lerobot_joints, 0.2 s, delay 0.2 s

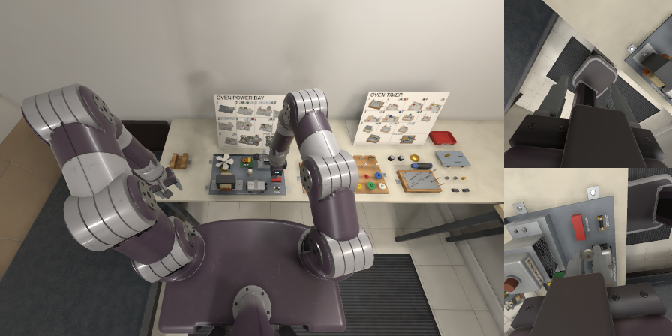R joints -12 56 11 102 -3 11 105, 430 -109 110, 0 -1 -100, -100 1 0, 19. L joints 29 15 41 113 0 12 -1, 307 328 206, 0 0 -100, 47 -88 0, 64. Torso joints 906. Base. Camera 9 1 909, 50 0 -87, -1 -100 0
{"right_j1.pos": -12.4, "right_j2.pos": 55.9, "right_j3.pos": 11.0, "right_j4.pos": 102.4, "right_j5.pos": -2.6, "right_j6.pos": 10.6, "right_j7.pos": 105.4, "right_grip.pos": 20, "left_j1.pos": 29.4, "left_j2.pos": 14.9, "left_j3.pos": 40.8, "left_j4.pos": 112.5, "left_j5.pos": -0.1, "left_j6.pos": 11.5, "left_j7.pos": -1.4, "left_grip.pos": 68, "t1.pos": 906.3, "forward.pos": 0.0, "left.pos": 0.0, "turn_left.pos": 0.0}

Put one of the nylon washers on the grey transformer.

{"right_j1.pos": -26.4, "right_j2.pos": 53.8, "right_j3.pos": 8.1, "right_j4.pos": 98.7, "right_j5.pos": -0.2, "right_j6.pos": 19.3, "right_j7.pos": 117.0, "right_grip.pos": 0, "left_j1.pos": 29.4, "left_j2.pos": 14.9, "left_j3.pos": 40.7, "left_j4.pos": 112.5, "left_j5.pos": 0.1, "left_j6.pos": 11.6, "left_j7.pos": -1.7, "left_grip.pos": 68, "t1.pos": 906.3, "forward.pos": -0.1, "left.pos": 0.1, "turn_left.pos": 0.0}
